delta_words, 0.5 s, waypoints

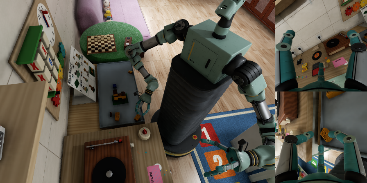R 48 1071 605, -40 62 -68, 32 79 53, 47, tips 0 -32 147, 27 16 147, -27 16 147. L 314 689 168, -100 7 -5, -5 -3 100, 142, tips 0 82 147, 71 -41 147, -71 -41 147. Base. Camera 1138, 3 80 60, 100 -3 0

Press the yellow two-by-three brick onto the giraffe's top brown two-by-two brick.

R left 7 down 30 near 12t500500500i500500500m501500500 L right 0 tipaway 0 B500500500
